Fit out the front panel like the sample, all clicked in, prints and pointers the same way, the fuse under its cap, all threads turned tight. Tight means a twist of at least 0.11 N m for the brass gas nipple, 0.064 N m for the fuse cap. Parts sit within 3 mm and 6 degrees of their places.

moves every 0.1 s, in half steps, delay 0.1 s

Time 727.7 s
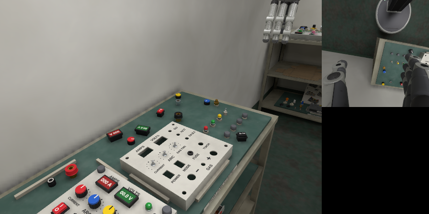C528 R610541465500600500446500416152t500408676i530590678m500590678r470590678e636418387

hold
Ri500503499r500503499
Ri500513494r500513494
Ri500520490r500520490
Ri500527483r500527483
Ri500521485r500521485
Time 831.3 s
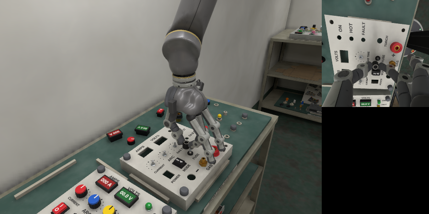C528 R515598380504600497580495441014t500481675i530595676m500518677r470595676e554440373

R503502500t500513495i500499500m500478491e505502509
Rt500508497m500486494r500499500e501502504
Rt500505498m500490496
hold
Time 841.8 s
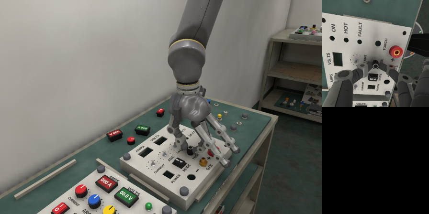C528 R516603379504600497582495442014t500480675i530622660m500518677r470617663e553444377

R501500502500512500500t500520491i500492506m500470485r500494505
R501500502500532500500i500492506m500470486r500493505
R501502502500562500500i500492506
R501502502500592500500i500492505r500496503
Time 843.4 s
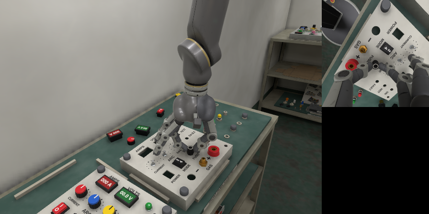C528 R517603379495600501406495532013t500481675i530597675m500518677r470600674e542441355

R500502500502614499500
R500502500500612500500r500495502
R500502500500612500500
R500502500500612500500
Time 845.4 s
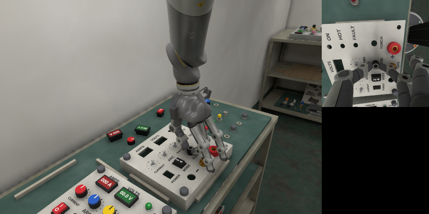C528 R516603379503600496569495428013t500481675i530595676m500518678r470594676e518472306

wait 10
Rt500513495m500478491
Rt500504499m500493498
Rt500499500m500501500
Rt500498500m500502500
Rt500496500m500502500
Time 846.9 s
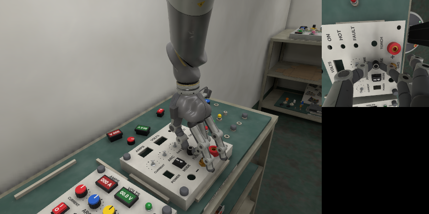C528 R516603380503600496569495428017t500480675i530595676m500521678r470594676e518472306

Rt500495500i500502499m500503500r500502499
Rt500495500i500515492m500503499r500515492
Ri500520489m500502500r500520489
Ri500520488r500520488
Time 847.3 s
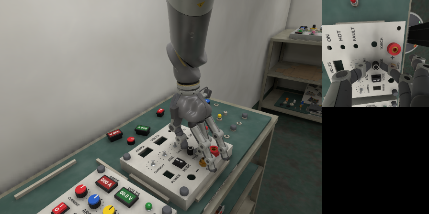C528 R516603380504600496569495428026t500475675i530607670m500524678r470607670e518472306

Ri500515489r500516489
R502500499500496500500t500499500i500510492r500510492
R502498499500480500500i500506494r500506495
R500496500500460500500r500502498
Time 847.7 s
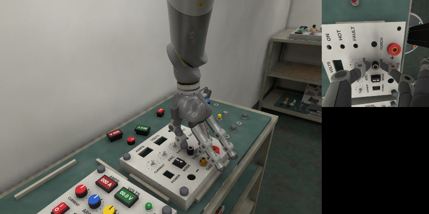C528 R516603379504600496572495430027t500474675i530622659m500524678r470622660e518472306

R500498500500434500500i500502498r500504496
R499500498500418500500r500503497
R499500498500430500500r500504496
R500500500500452500500t500504500m500495500r500503497
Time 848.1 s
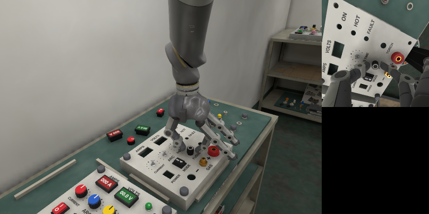C528 R516603379505600499596495474027t500474676i530625657m500524678r470622660e519467309

R500500500500476500500
Rt500504500m500495500
R501500502t500504500m500495500
Rt500504501m500495500
Rt500499500m500498499
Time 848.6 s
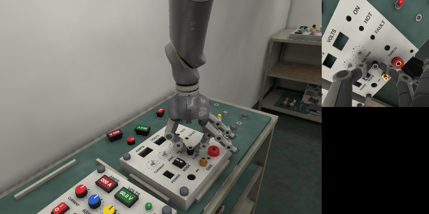C528 R516603379505600500599495490017t500478676i530625657m500519679r470621660e520464310

Rt500507497i500496503m500487494r500502498
Rt500515493i500493506m500476488r500498501
Rt500520491i500492506m500469485r500495504
Ri500492506r500494505
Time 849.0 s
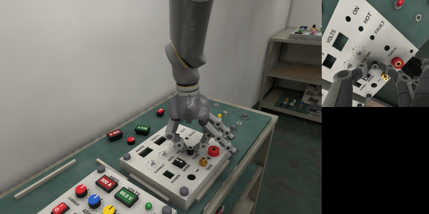C528 R516603379505600500599495490014t500479675i530620661m500517677r470617664e520464310

Ri500492506r500495504
Ri500492505m500471486r500496503
Ri500492505
Ri500492505r500498501
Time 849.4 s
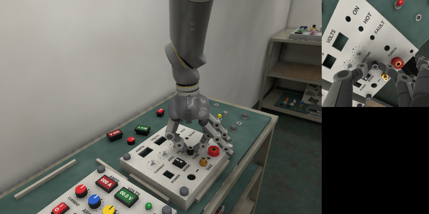C528 R516603379505600500599495490013t500480675i530609668m500517677r470610669e520464310

Ri500492505
Ri500492504r500499500
Ri500492504r500496502
Ri500493503r500494503
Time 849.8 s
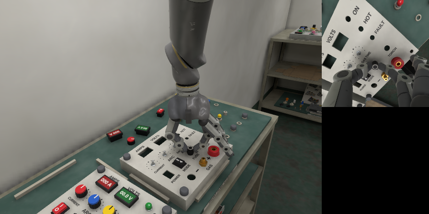C528 R516603379505600500599495490013t500480675i530600673m500517677r470607670e520464310

Rr500493504
Rr500494503
Ri500499501r500495502
hold
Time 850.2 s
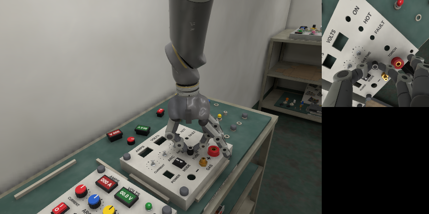C528 R516603379505600500599495490013t500480675i530595676m500517677r470599675e520464310

R500498500500504500500r500496502
R500500500500520500500
R500500500500540500500
R500500500500568500500
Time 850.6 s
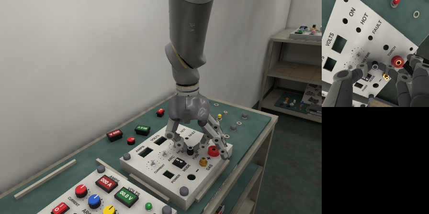C528 R516603380505600499598494479014t500480675i530595676m500517677r470595676e520465310

R500500500500584500500t500513495i500499500m500479491r500498500e489534478
R500500503500570500500t500515495m500477490r500499500
R499502498500548500500t500517493m500474488
R496500495500524500500t500518493i500501500m500471486
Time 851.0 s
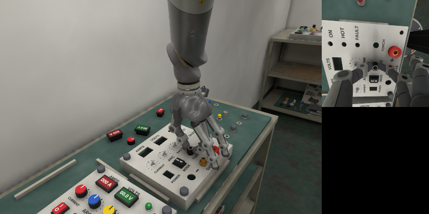C528 R517603380504600497574494433013t500481675i530593676m500517677r470593677e518471307

hold
hold
R493502495500500503500t500512495m500479491
Rt500504499m500494498
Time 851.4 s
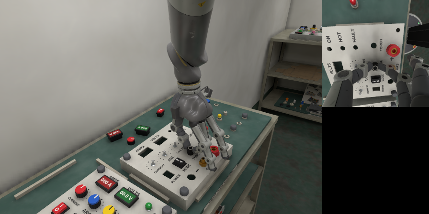C528 R517603380505600497569494428012t500481675i530595676m500516677r470594677e518472306

Rt500499500m500501500
Rt500498500m500502500
R496502495t500496500m500502500
Rt500496500m500502500
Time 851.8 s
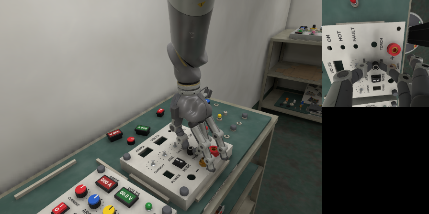C528 R516603380504600497569495428018t500479675i530595676m500520678r470594677e518472306

hold
R501500502t500499500
Rt500499500i500514492m500502500r500515492
Rt500498501i500519489m500502500r500520489
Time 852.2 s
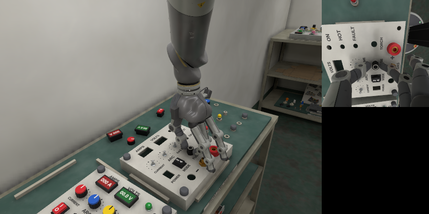C528 R516603380503600497569495428022t500476675i530595676m500522678r470594676e518472306

R500496500t500495501i500520488m500505500r500520488
R500486500i500517488r500517488
R500476500t500496500i500511491r500511491
R502470499i500507494r500507494
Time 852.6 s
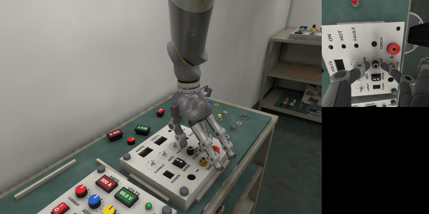C528 R516601380503600497569495428031t500472676i530619662m500526678r470619662e518471306

R503472503i500504497m500501500r500504497
R506482516499496498500
R511494535499490498500
R518500565500480500500
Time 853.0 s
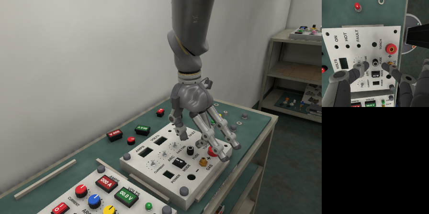C528 R517596382504600496571495430033t500470676i530625657m500527678r470625657e520467306

R526500587500472500500
R534500602500468500500
R536504608500466500500
R537508613500466500500
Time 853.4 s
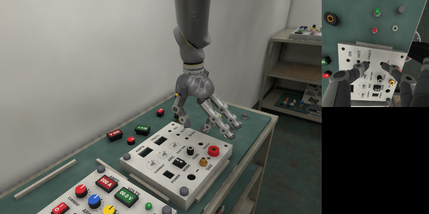C528 R523597402505600497585494447034t500470676i530625657m500527678r470625657e518467323

R537512613501464502500
R537514613501464502500e510522602
R536514611501466502500
R537514613503466500500
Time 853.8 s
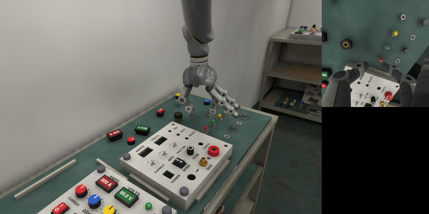C528 R531600427505600498596494472034t500470676i530624657m500527678r470625657e519470347

R537516613503466500500
R537516613500466500500
R536516611500466500500
R534516609501466502500
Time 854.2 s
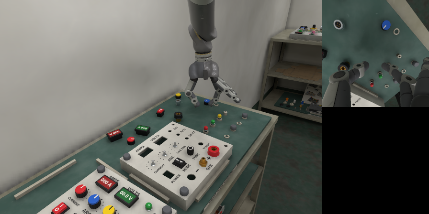C528 R539603452506600499600494499034t500470676i530624657m500527678r470625657e525476370

R535514604501468502500
R530514589501472502500
R520514567504478502500
R510510536503488500500
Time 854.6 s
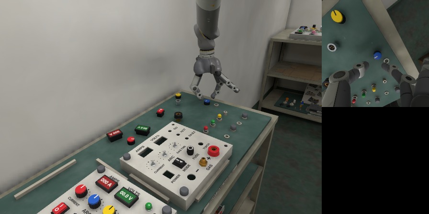C528 R547607475505600501597495524034t500470676i530624657m500527678r470625657e537486391

R503504513503496500500
hold
R497500500
R497500500
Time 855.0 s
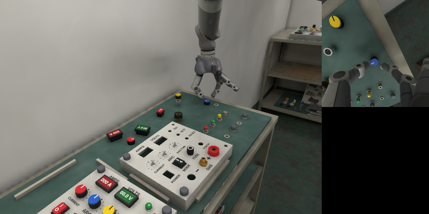C528 R547608477505600502596494526034t500470676i530624657m500527678r470625657e538487392

hold
R500502500
R500514500
R499526498498502501500m500499500
R499528498t500503499i500499501m500494498r500499501
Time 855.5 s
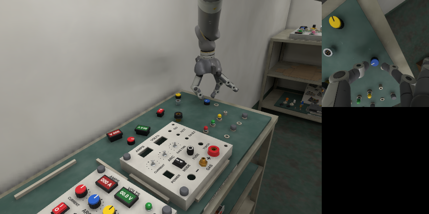C528 R547609477505600502597494526034t500470676i530624657m500527678r470625657e537488392

R502522499500500500500t500504500i500500499m500496500r500500499
R502512499t500504500m500496500
R500504500500498500500t500504501i500501499m500497501r500501499
R500500500t500504500m500496500
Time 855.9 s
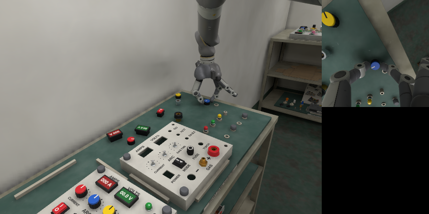C528 R547614477505600501597495525026t500473675i530621660m500523678r470621660e538491393

Rt500504500m500495500
Rt500502499i500503497m500497499
Rt500504498i500499500m500492497r500500499
R500498500t500508497i500495504m500487495r500495504
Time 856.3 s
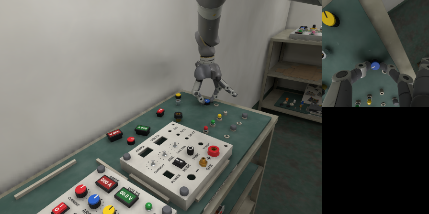C528 R547614477505600501596495526022t500476676i530622659m500521678r470622659e538491393

R500488500i500493506r500492506e495496494
R499472498500498500500t500508498i500494505r500493505
R495452491500488500500i500495503m500488496r500496503
R490436479500472500500i500496503r500499500
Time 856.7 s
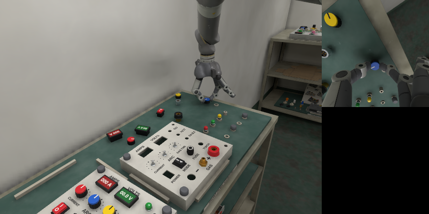C528 R547611476505600501596495526020t500476675i530613666m500520678r470610669e537489392

R481434461500448500500i500498501r500501499
R473446447500428500500
R469466438499416498500
R467484436499410498500t500508497i500497502r500504497
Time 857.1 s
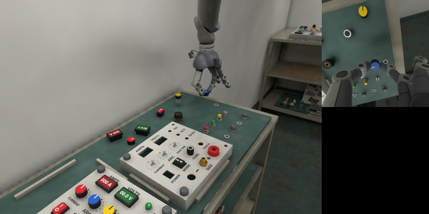C528 R542597467503600504575495566020t500476676i530608670m500520678r470604673e537468383

R466496435499408498500i500495503
R466498435499406498500
R465500433497408500500e521454482
R468500433497408500500i500498501e522458486
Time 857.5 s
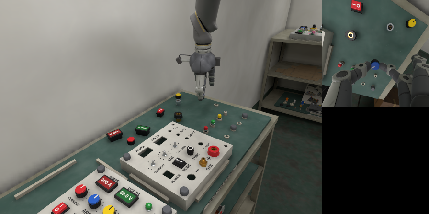C528 R536596454501600506521494597020t500477675i530604673m500520678r470602674e541459379

R468500433498408501500e526460491
R466498435498408501500i500498501e528464492
R466500435500408500500e527470495
R467500436500408500500i500498501
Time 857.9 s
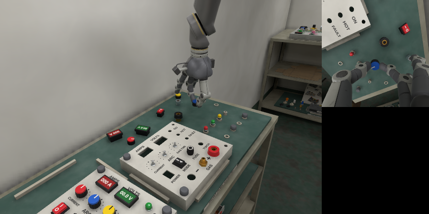C528 R528596439497600505452495588020t500477675i530602673m500520678r470602674e546450376

R466500435497408500500
R466500435497408500500
R466500435500408500500i500498501
R466500435500408500500
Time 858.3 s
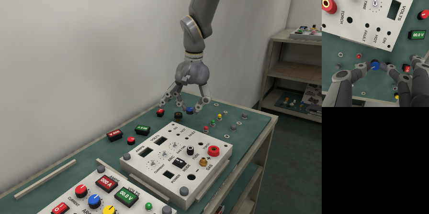C528 R521596425495600502406495535020t500477675i530600674m500520678r470602674e551445376

R466498435498410501500
R466498437497410500500
R467500436499408498500
R466502435500408500500e495498494
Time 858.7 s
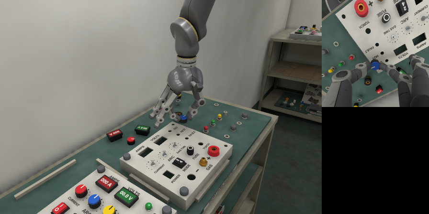C528 R513596410495600498407495465020t500477675i530599675m500520678r470602674e554442376

R466502435498408501500e492500494
R466502435498410501500e491504495
R464504436500408500500e489506496
R464506436500408500500e486510496
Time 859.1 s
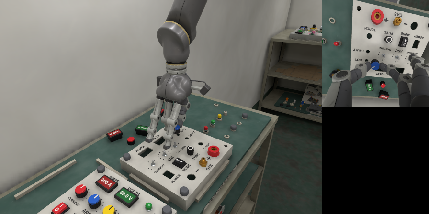C528 R505596394498600495460495408020t500477675i530599675m500520678r470602674e551443374

R466506437498416501500
R471506443498426501500
R481504461500446500500
R488506476500468500500
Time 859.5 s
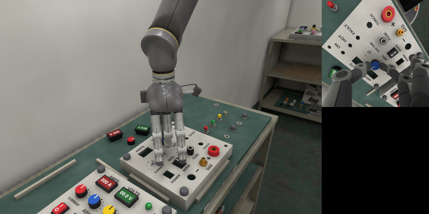C528 R498597382501600495516495401020t500477675i530599675m500520678r470602674e549445373

R494504490498486501500
hold
R500500500500500500500
hold
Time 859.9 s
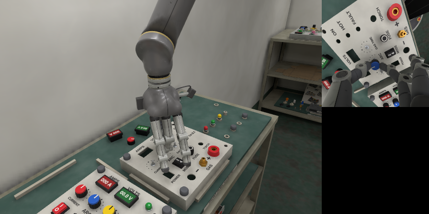C528 R497598379502600495531494405020t500477675i530599675m500520678r470602674e548446373

hold
hold
R503504500500496500500
R503508500500494500500
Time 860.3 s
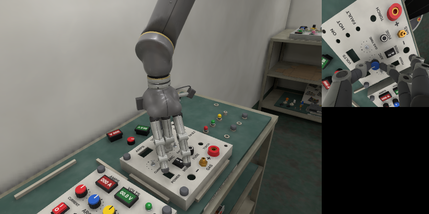C528 R497598379502600495531494405020t500477675i530599675m500520678r470602674e548446373

R500512500
R500512500
R500508500
hold
